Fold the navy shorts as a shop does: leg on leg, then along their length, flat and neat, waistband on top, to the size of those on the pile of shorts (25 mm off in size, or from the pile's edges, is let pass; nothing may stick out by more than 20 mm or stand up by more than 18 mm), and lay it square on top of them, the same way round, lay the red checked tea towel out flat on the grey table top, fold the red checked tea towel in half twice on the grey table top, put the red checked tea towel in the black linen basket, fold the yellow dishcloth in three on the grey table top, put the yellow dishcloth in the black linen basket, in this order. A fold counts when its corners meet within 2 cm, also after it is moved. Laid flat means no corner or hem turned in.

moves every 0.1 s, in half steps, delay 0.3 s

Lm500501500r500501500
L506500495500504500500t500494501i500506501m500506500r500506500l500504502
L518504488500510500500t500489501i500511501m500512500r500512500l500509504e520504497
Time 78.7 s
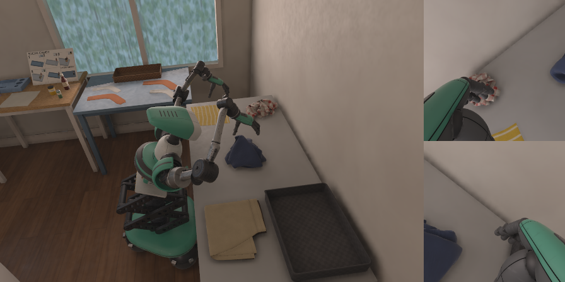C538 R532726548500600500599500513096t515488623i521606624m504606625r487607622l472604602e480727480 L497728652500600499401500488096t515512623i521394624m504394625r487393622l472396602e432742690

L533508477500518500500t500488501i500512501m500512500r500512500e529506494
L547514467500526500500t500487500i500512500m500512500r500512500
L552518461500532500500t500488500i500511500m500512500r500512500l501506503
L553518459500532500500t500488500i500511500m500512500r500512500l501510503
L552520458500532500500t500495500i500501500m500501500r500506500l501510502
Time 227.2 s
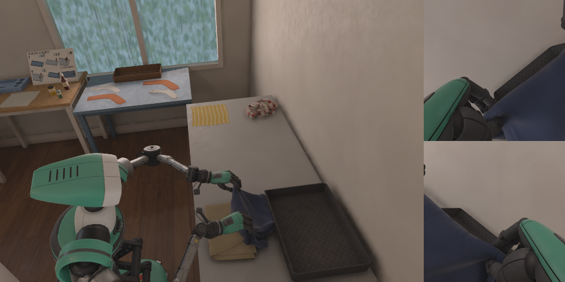C538 R520760428556580521575440528003t517542622i520560626m504559625r487554622l473555609e440745334 L513759478560580496420560505002t516457622i520439625m504440625r487445622l473443610e405753540

hold
L499498502
R500498500 L500496503501500498500
hold
hold
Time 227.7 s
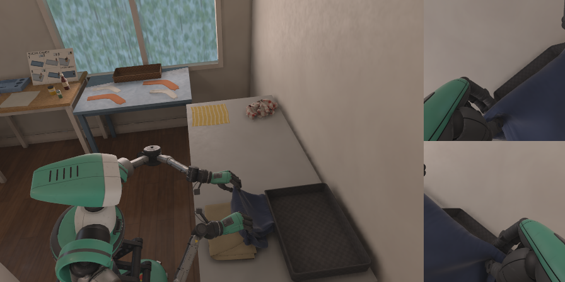C538 R520760428557580521575440528003t517542622i520560626m504559625r487554622l473555609e440745333 L514759479560580496420560505002t516457622i520439625m504440625r487445622l473443610e405753540

hold
R493502500 L491504499498500499500
R487510498500500497500 L484510498498500496500
R478518497502500494500 L477518498499500494500
R471522496503500492500 L471522496500500493500
R469524495503500492500 L467526494499500492500
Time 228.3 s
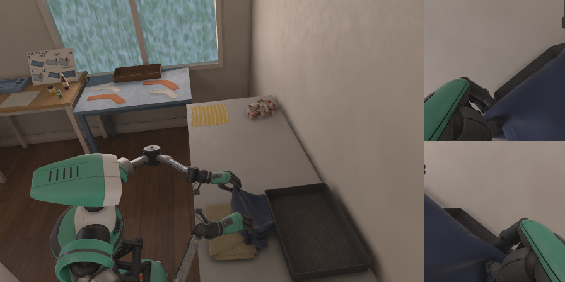C538 R520760428557580521575440528003t517542622i520560626m504559625r487554622l473555609e440745333 L513759479561580496421561505002t516457622i520439625m504440625r487445622l473443610e404753540

R469524495502500494500 L467526494499500492500i500517494
R471526496502500494500 L469526495497500493500
R471526496502500494500 L470526498499500494500
R471528496502500494500 L469528495499502494500m500508497
R471528496502500494500e486514488 L469528495499502494500
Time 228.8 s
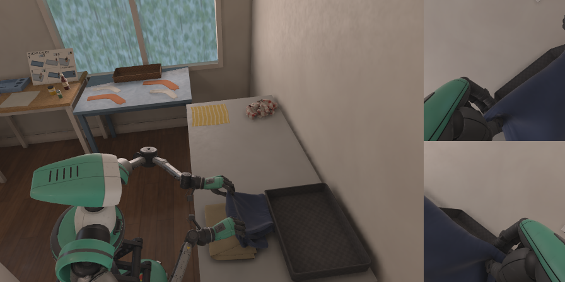C538 R512767427562575523570434526003t517542622i520561626m504559625r487554622l473555609e435751329 L505766477566575496425566504002t517457622i521439626m504440625r487445622l473443610e396758543

R471530496502500494500e486512488 L471528496499500494500e477508508
R471528496503500495500 L471528496499500494500r500501500
R471528496503500495500 L471526496500500493500t502479490
R469528495501500496500 L469526495499500494500
R469526495501500496500 L469524495499500494500
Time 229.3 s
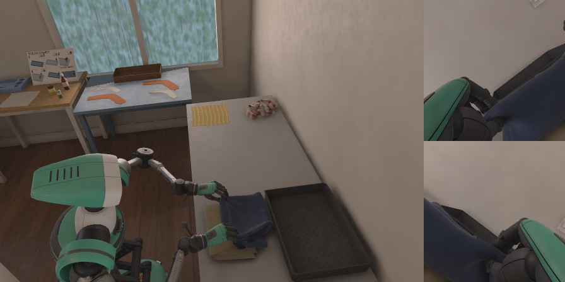C538 R505774426566571524567430525003t517542622i520561626m504559625r487554622l473555609e432755326 L498773477570571495429570504002t517457622i521439626m504440625r487445622l473443610e391760545

R468524497502500494500 L468522497499500494500
R466524496 L465522497499500494500
R466520496501500496500 L466520496l500501500
R472516498 L472516498500500497500
R480512498501500498500 L480510498
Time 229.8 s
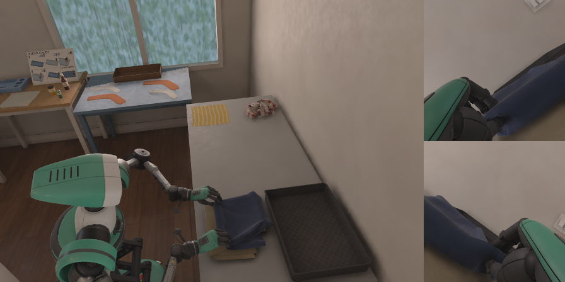C538 R496781425569567526563426524003t517542622i520561626m504559625r487554622l473555609e426760323 L489780475574567495433574504002t517456622i521439626m504440625r487445622l473443610e383763546

R488506499 L488506499
L496502499500500500500
L498502499
hold
hold
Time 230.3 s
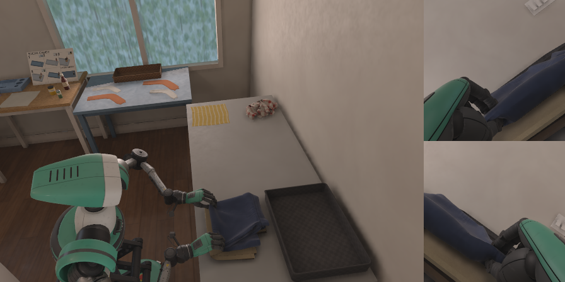C538 R491783424571566526562425523003t517542622i520561626m504559625r487554622l473555609e424762322 L485782475575566495435575504002t517457622i521438626m504440625r487445622l473444610e380764547

R493498500 L491500499
R486496500 L484498498
R481496499501500498500e498496496 L481496499
R481496499 L481496499
R488496499
L496498499
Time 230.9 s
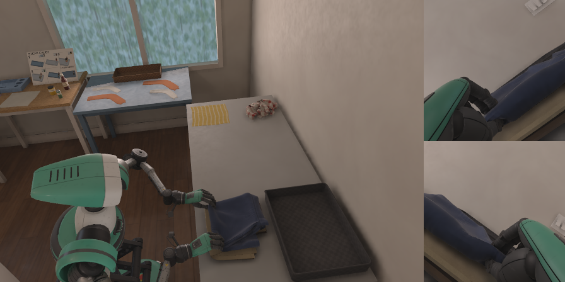C538 R490783424570566526562425523003t517542622i520561626m504559625r487554622l473555609e424762322 L483782474575566495435575504002t517457622i521438626m504440625r487445622l473444610e379763547

hold
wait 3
R499500502
hold
hold
hold
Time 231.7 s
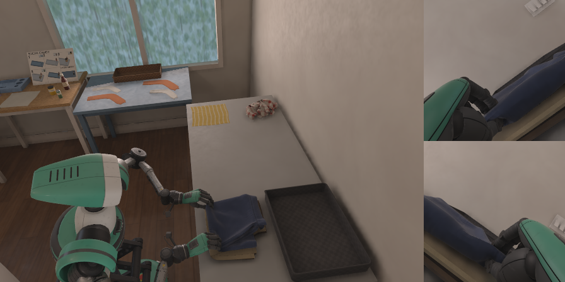C538 R488783424571565526561424523003t517542622i520561626m504559625r487554622l473555609e424762322 L481782474575566495434575504002t517457622i521438626m504440625r487445622l473444610e378763548

R497498500t501519491i500484494m500493497r501500500l500502500 Lt501482491i499516494m501507497r500499500l499498500
R499496502t500505497i501494497m500500498r500506500l499507500 L499496502t500496498i499507497m501500499r500494500l499494500
R500496500t498488501i501505499m500507499r500510500l498513500 Lt498513502i500496499m500493500r500490500l500491500
R500496500t498483502i500509500m500509500r500514500l500510500 L498494499t498518503i500492500m500491501r501493499l501490500
R498494499t498482502i500510500m500509500r500508500l500509500 Lt499519502i500491500m500492501r500491500l501492500
Rt500489501i500505500m500505500r500506500l501506500 L500496500t500511500m500496500l500493500
R500496500t500496500i500501500m500501500 L500498500t500509500i500499500m500499500r500495500
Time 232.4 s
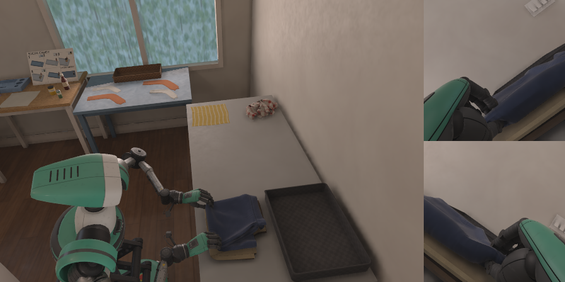C538 R488782425571565526561424523008t516539622i521561625m504562624r487560622l471561609e424762322 L481782475575566495434575504007t516460622i521438625m504438625r487440622l472438610e378762548

Rt500498501 L500498500t500508501
R500496500t500499501 L500498500t499507501
R500494500 L499496502
Rt500501500 Lt499506501
R499496502 L500498500
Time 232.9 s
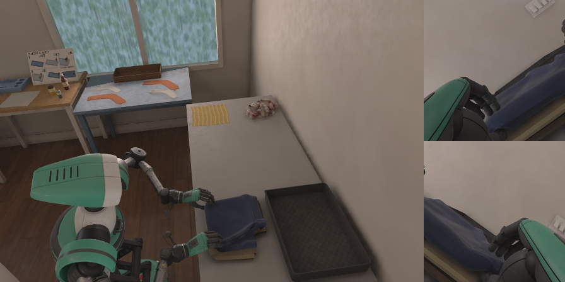C538 R487781424571565526561424523031t515523624i521570625m504569625r487570622l472572609e424761322 L481780474575566495435576504029t515475624i521430625m504430625r488430622l472428610e378762548

L500498500
R500498500 Lt500504501
hold
Lt500503501
hold
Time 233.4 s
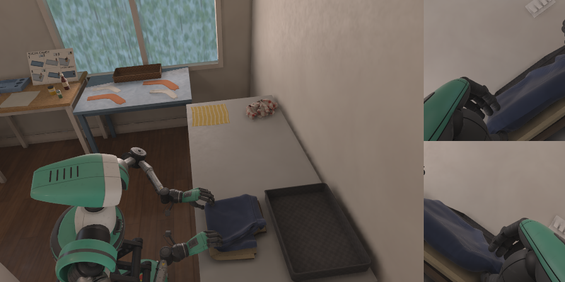C538 R487781425571565526561424523031t515524625i521569625m504569625r487570622l472572609e424761322 L481780474575566495434575504032t515477624i521430625m504430625r488430621l472428610e378762548

R494496498498498503500 L494498501503502502500t500502501
R490494498498496506500 L492496501504504505500
R488492496498496506500 L489492502501504506500
R488494496497496505500 L489492502500504507500
R491496499498498503500 Lt500498499
R496500499 Lt500497499
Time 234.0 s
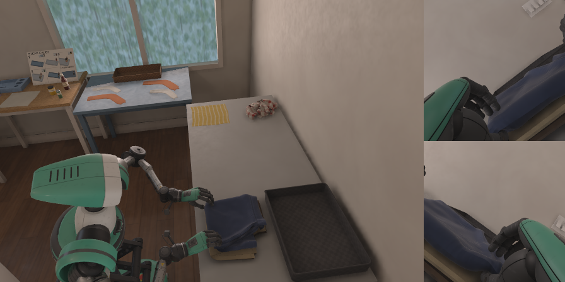C538 R486780424568568527563427525031t515524625i521569625m504569625r487570622l472572609e423760320 L479779475573568494432573506033t515479625i521430625m504430625r488430621l472428610e377759549

hold
hold
B499500500
B490500500
B476500500
R494494498500500500500 B466500501
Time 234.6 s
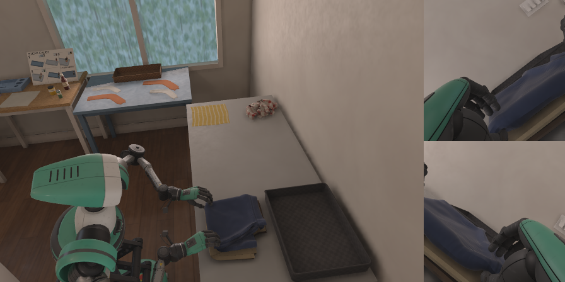C538 R485780424567569527564428526031t515524625i521569625m504569625r487570622l472572609e423759319 L478779475572569493431572507031t515476625i521430625m504430625r488430621l472428610e377758550

B466500501
B477500500
hold
hold
hold
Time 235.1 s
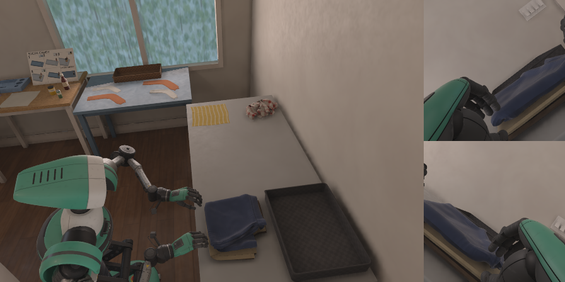C538 R470778422567569527564428526031t515524625i521569625m504569625r487570622l472572609e411759318 L463778473572569493431572507031t515476624i521430625m504430625r488430621l472428610e365758548

hold
R493494500
hold
hold
hold
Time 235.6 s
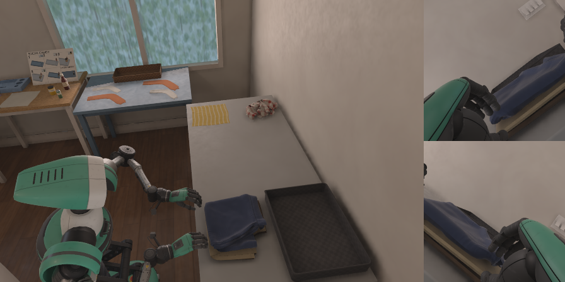C538 R471779422567570527564428526031t515524625i521569625m504569625r487570622l472572609e409759318 L464779473572569493431572507031t515476624i521430625m504430625r488430621l472428610e363758548

hold
hold
R501486496497498505500t500498500i500503500m500503500r500503500l500503500 L499488504501502506500t500503500i500497500m500497500r500497500l500497500
R502474490495494511500t500495500i500505500m500505500r500505500l500505500 L500474510502506511500t500505500i500495500m500495500r500495500l500495500
R504458483493490517500t500496500 L501460516503510520500t500504500
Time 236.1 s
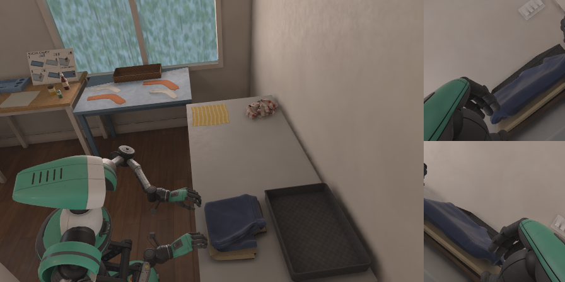C538 R471780422567570527564428526031t515524625i521569625m504569625r487570622l472572609e409759318 L464778473572569493431572507031t515476624i521430625m504430625r488430621l472428610e363758548

R503448478491488520500t500498500i500501500m500502500r500501500l500502500 L502452518504512525500i500498500m500499500r500498500
R506444475489486522500t500497500i500503500m500503500r500503500l500504500 L502448521504514525500t500503500i500497500m500497500r500497500l500497500
R507448473488484521500 L503452524505516523500
R514450470488484521500 L506454526505518523500
R517452468488484521500 L512454528507518525500
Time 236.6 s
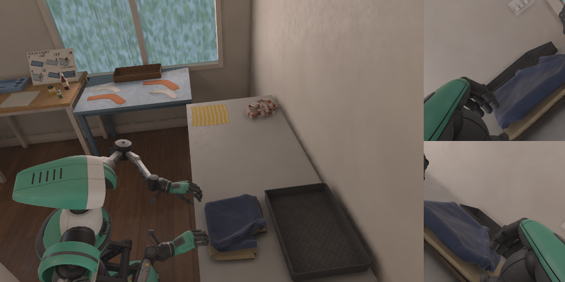C538 R472769417553581526572441537040t515519625i521574625m504574625r487575622l472577609e407747312 L464769477558581490421559516040t515481624i521425625m504426625r488425622l472423610e362746552

R523454467488484521500 L516456529508518523500
R527456465488484521500 L519460528508520523500
R530458465488484521500 L522462531507520522500
R531462466487484518500 L525464530507518522500
R528470471490486515500 L522472525506516519500
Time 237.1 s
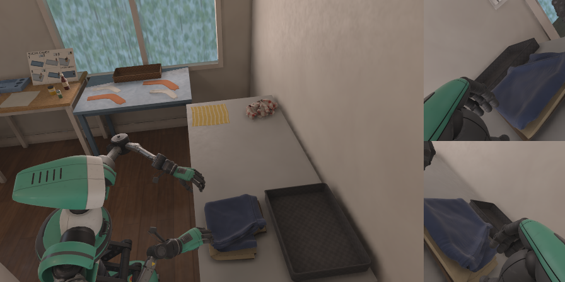C538 R476758409533592522574460554044t515517625i521577625m504576625r487577622l472580609e405736309 L467757484538592488414540533044t515483625i521423625m504423626r488423621l472421610e364739552

R521478478493490510500 L516482516505512513500
R508488489497494505500 L507490507
hold
hold
hold
